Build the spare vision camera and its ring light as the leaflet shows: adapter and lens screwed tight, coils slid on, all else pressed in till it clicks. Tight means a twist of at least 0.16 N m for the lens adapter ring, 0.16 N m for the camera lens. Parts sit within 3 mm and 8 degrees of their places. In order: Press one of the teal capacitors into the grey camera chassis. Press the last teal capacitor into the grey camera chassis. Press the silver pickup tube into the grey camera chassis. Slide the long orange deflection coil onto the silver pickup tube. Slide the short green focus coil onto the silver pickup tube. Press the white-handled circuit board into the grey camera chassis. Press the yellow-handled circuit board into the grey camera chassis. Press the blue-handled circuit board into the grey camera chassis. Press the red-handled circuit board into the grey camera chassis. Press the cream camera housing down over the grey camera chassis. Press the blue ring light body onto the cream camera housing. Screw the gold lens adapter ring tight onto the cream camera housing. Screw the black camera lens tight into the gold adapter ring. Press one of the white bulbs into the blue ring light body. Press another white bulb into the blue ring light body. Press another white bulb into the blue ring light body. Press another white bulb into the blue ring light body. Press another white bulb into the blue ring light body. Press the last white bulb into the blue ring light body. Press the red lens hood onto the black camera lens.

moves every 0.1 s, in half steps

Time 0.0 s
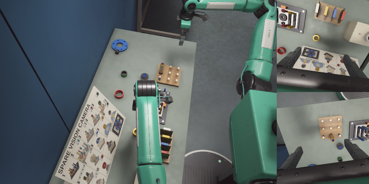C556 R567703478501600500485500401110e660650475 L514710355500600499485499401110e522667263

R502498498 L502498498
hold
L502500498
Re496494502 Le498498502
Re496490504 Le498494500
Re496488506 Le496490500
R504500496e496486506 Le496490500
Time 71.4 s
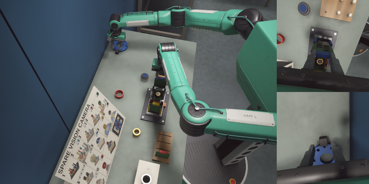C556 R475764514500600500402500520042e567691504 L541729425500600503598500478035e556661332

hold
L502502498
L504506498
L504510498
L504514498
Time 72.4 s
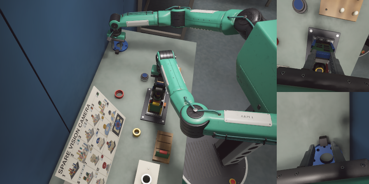C556 R475764515500600500402500520042e567691503 L541741425501600503598500478035e558668333

L504524498
L502516498
L502516498
L502518498
L502516498
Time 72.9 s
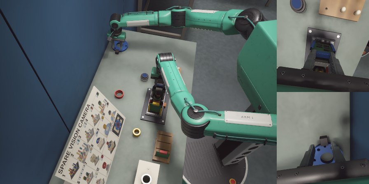C556 R476764514500600500402500520042e566690503 L541745425500600503598500478035e558670334

L502506498
L502496498
L502494498
hold
hold
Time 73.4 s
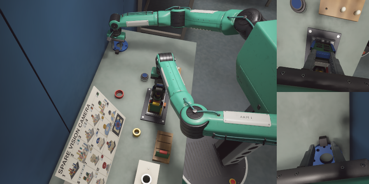C556 R475764515500600500402500520042e567691503 L541745425501600503598500478035e558670333

hold
L502494498500500500510
L502494498500500500509
L504494498
hold
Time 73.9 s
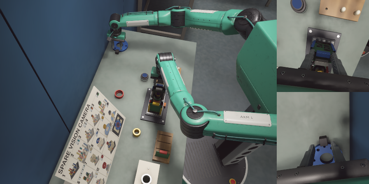C556 R475764515500600500402500520042e567690504 L541745425501600503598500478044e558669333

L504494498
L503478488
L502460472500500500508
L501460440
L503468409
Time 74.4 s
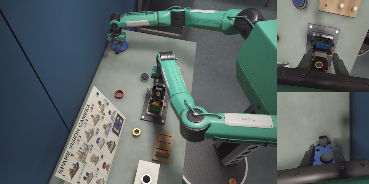C556 R475764515500600500402500520042e567691503 L541739419501600503598500478052e556665326

L501478394498498500500
L501486392
L503492389498500500500
L503496391
L501498390498500500500
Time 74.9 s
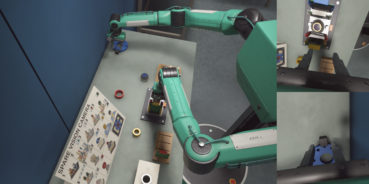C556 R475764514500600500402500520042e567691503 L541735391500600502598501478052e556661299

L501502390
L503504391
L503506391
L501506392498500500500
L501510392
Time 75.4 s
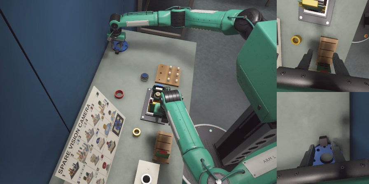C556 R475764514500600500402500520042e567691503 L541737362500600502598501479052e564659273

L503514391
L503518393498500498500
L502522406
L502526420498500500500
L502526446
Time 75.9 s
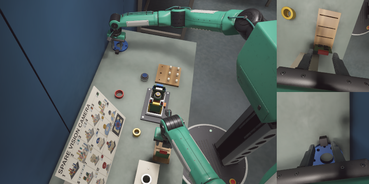C556 R475764514500600500402500520042e566691503 L541742336500600500598500479052e576659254

L502524470
L501514488
L502504494
hold
hold
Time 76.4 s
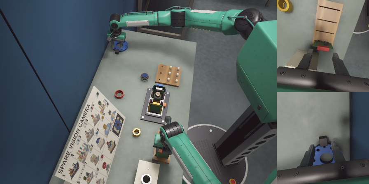C556 R475764514500600500402500520042e566691503 L540745333500600500598500479052e578661252

L504516502e493506511
L504534506e491516515
L504538504e493522515
L504530502
L504516498
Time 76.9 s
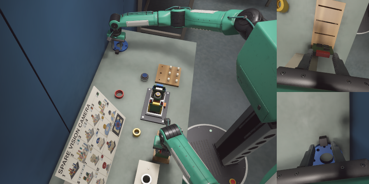C556 R475764515500600500402500520042e566690503 L541753334500600500598500479052e577664254

hold
hold
L502498500500502500460
L502498500500502500460
L502498500500500500460
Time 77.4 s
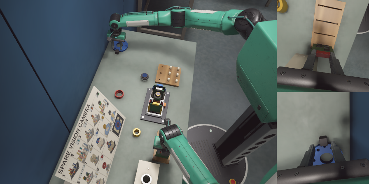C556 R475764515500600500402500520042e566690503 L541753333500600500598500478035e577664254

hold
L502494500
L502478500
L502456502
L501432514
L500418530
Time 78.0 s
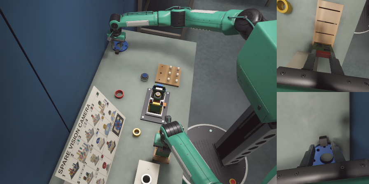C556 R475764514500600500402500520042e566690503 L541745335500600500598500478035e576660253

L498416550
L499424566502500500500
L496434581e458470558
L495442587e455476570
L495450593502500500500e456484578
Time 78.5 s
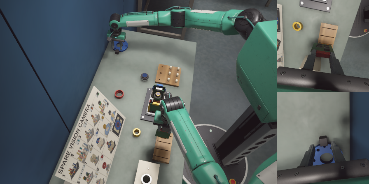C556 R475764515500600500402500520042e566690503 L539726353500600500598500478035e567652265

L496456597e458484582
L496466597502500500500
L496470599
L494476601502500500500
L494484603
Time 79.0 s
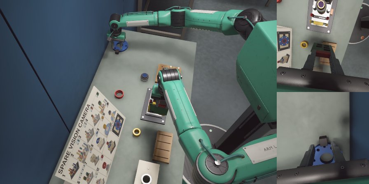C556 R475764514500600500402500520042e567691504 L537718380501600501598500478035e558649288

L496498601504500502500
L496512597
L498536570
L499554542
L499552516
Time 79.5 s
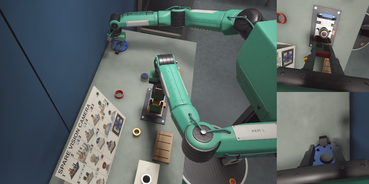C556 R475764515500600500402500520042e567691504 L536724401501600503598500478035e554654309

L500536502
L504516498
L504504498
hold
hold
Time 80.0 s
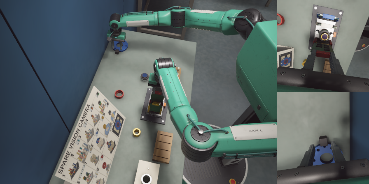C556 R475764515500600500402500520042e567691504 L536729402500600503598501478035e555657310

L502502498500500498500
L502508496498500498500
L504510496
L504514498
L502532498
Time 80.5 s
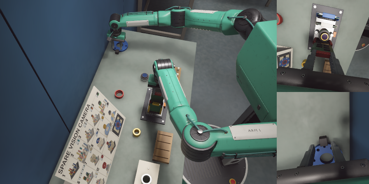C556 R475764515500600500402500520042e567691504 L536732402501600502598499478035e555658310

L502550498
L504554498
L504550498
L502538498
L502526498
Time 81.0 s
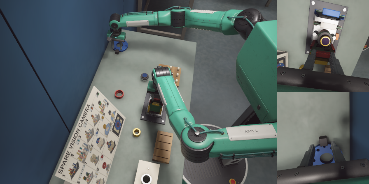C556 R475764514500600500402500520042e567691504 L536745402501600502598499478035e556666312

L502516498
L504520498
hold
L502516498
L502506498
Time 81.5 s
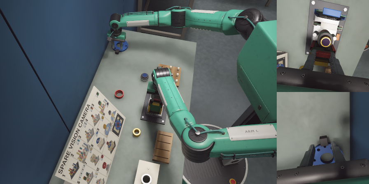C556 R476764514500600500402500520042e566691503 L536745402501600503598500478035e556666312

L504496498
L504494498
hold
hold
hold
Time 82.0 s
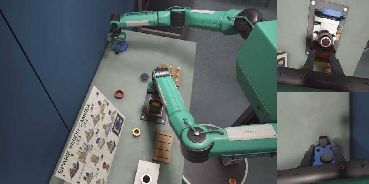C556 R475764514500600500402500520042e567691504 L536745402501600503598500478035e556666312

L502494498500500500510
L502494498500500500509
hold
L504498498
L504496496
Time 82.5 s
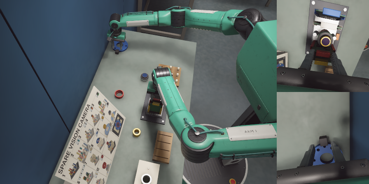C556 R475764515500600500402500520042e567691504 L536745402501600503598500478044e556666312

L501478488
L498460474500500500540
L493456442500500500540
L489464413500500500540
L485474395500500500530
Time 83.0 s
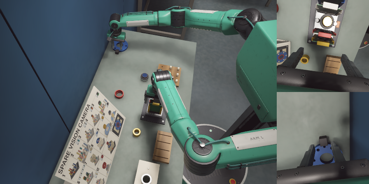C556 R475764514500600500402500520042e567691504 L533736388501600503598500478108e556660300

L485482393498500500500
L485488395
L486490397
L485492395
L487494393
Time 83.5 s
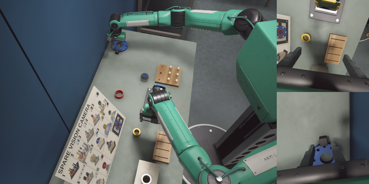C556 R475764515500600500402500520042e567691504 L529734360501600502598500478110e562656277

L487496393e532484429
L485498391498498500500e535488433
L485498393e537494437
L488502397e541496436
L485502395498500502500
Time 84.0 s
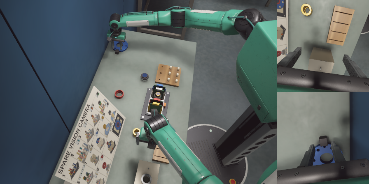C556 R475764514500600500402500520042e567691503 L524734332501600501598500479110e573653257

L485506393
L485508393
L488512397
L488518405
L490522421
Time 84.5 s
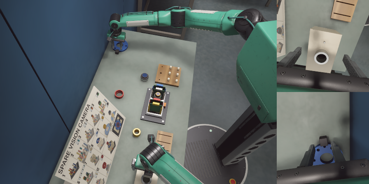C556 R475764514500600500402500520042e567691503 L520738306500600501598500479110e584654244

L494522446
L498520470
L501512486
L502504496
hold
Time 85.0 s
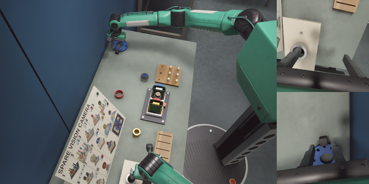C556 R475764514500600500402500520042e566691503 L519741300500600500598500479110e587656242

hold
L496478498
L486458499
L458456503500498500500e470478526
L436474505
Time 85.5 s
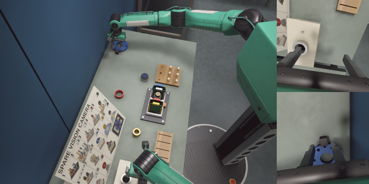C556 R476764514500600500402500520042e566691503 L515735300500600500598500479110e584653243

L436504505
L454532502
L476538500
L492528499
L502512498
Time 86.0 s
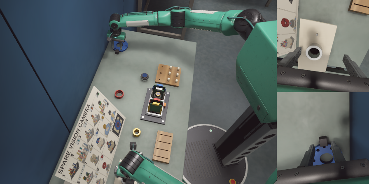C556 R475764514500600500402500520042e567691504 L503741302501600500598500479110e578657251

L504504498
hold
hold
L498476498
L492460499
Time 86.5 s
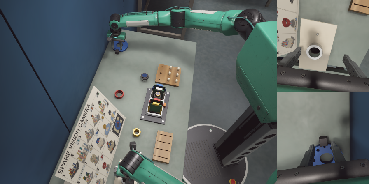C556 R475764514500600500402500520042e567691504 L503739301500600500598500479110e578656251

L478476498
L468506499
L476524500
L490526499
L502516498
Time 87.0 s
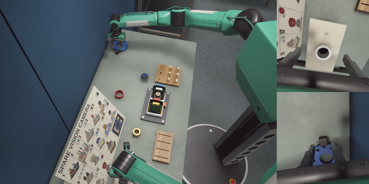C556 R475764514500600500402500520042e567691504 L497742301501600500598499480110e574658255

hold
hold
hold
L502518498
L502540498
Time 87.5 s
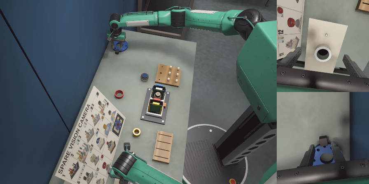C556 R475764515500600500402500520042e567691504 L497744302500600500598500479110e574659256

L504554498
L504552498
L504542498498500502500
L504532498
L502516500
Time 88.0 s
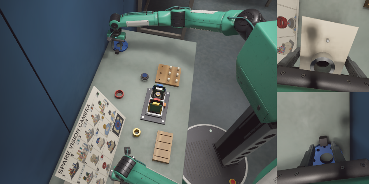C556 R475764514500600500402500520042e567691504 L498756301500600500598500479110e574665258

L504506498
hold
L504498498500500500460
L502498500500500500460
L502498500500500500460
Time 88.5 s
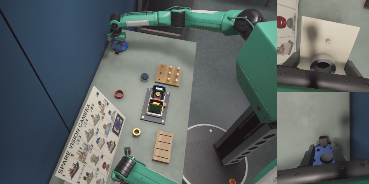C556 R475764514500600500402500520042e567691504 L498756301500600499598500479096e574666258

L502498500500500500490
L504494500502500500490
L504472506502500500490
L507448513
L515428537
L525422560
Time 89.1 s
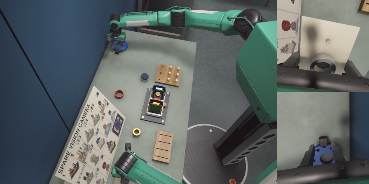C556 R475764514500600500402500520042e567691504 L499748305500600500598500480096e574662257

L532428578
L533436584500502500500e484466519
L533444588e478470528
L535450591e477476534
L538456593e475480538
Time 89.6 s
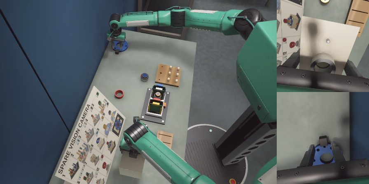C556 R475764515500600500402500520042e566690503 L507732328500600500598500479096e570653261

L538458593
L537462591
L538462595
L540466597
L538468595
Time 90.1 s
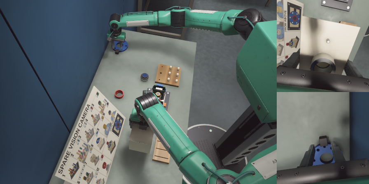C556 R475764515500600500402500520042e567691504 L517723353500600499598500479096e563648274

L538470597
L540474597
L540476599
L538476597
L538480597500502500500
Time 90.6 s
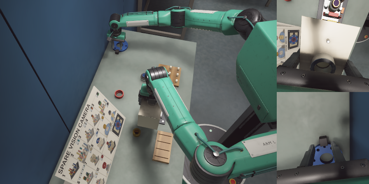C556 R475764515500600500402500520042e567691504 L526717379500600499598500479096e557646292

L540484597
L540492599
L540500597
L535522587
L530546570
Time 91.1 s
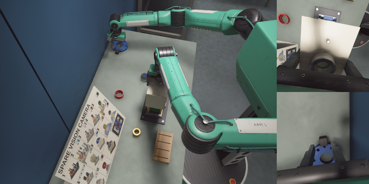C556 R475764515500600500402500520042e567691504 L536717405500600499598500478096e554647315

L517574539
L507594509
L502596496
L502584494
L504558498
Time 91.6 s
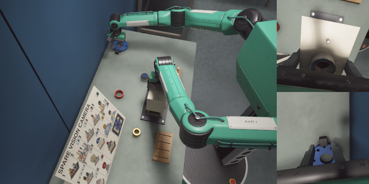C556 R475764514500600500402500520042e567691504 L538740410500600500598500478096e555660322

L504538498
L504516498
hold
hold
hold
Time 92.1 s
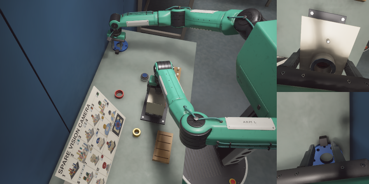C556 R475764515500600500402500520042e567691504 L538745410500600500598500478096e556663322

L502500498
L502504498
L502506496
L502510496
L502520498
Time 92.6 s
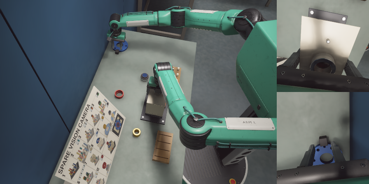C556 R475764515500600500402500520042e567691504 L537748410500600500598500478096e556665322

L502528500
L504526500
L502526498
L502528496
hold
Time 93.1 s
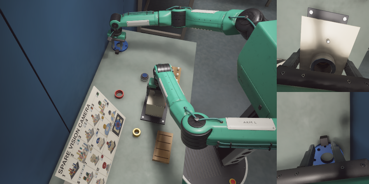C556 R476764514500600500402500520042e566691503 L538750410500600499597500478096e556667323

hold
hold
L502510498
L502496498
L502492498
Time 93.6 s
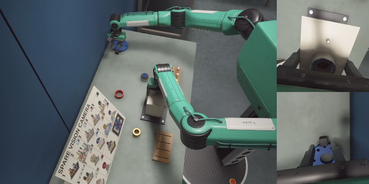C556 R475765515500600500402500520042e566691503 L538750410500600499597500478096e556666323

hold
hold
hold
R504520498500502500500
R502542498
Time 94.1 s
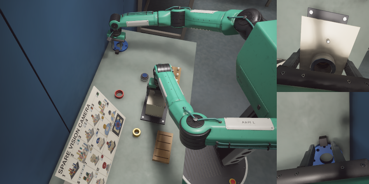C556 R475766515500600500402500521042e566691503 L538750410500600499597500478096e556666323

R502548498
R502536500500500502460 L502492498502500500514
R504520498500500502460
R506504498502500502471
L504500498500500500500
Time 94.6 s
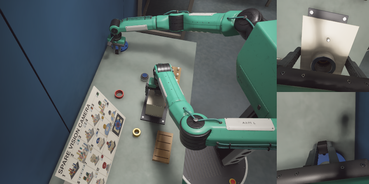C556 R475774514500600500402500521023e564694499 L538749410500600500597500478110e556666322

R506498498 L502496500
R511478489500490500500e505490514 L502472500
R520454476500476500500 L502442496500496500500
R535438459502456500500 L495420482500480500500
R549436442502440500500 L485418465500462500460
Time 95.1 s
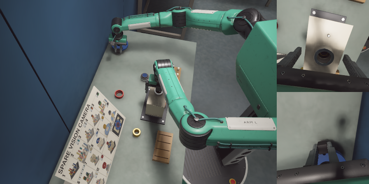C556 R479767510500600501400500504023e571691507 L537739409500600500599500483110e555660320

R555440431502432500500 L474438450500446500460
R553446432502432500500 L467466442500436500463e499478458
R553452432502430500500 L463486437500430500500e500488456
R551454434500430500500 L463496439500430500500e503498458
R553456434500430500500 L465506439500428500500e503504462
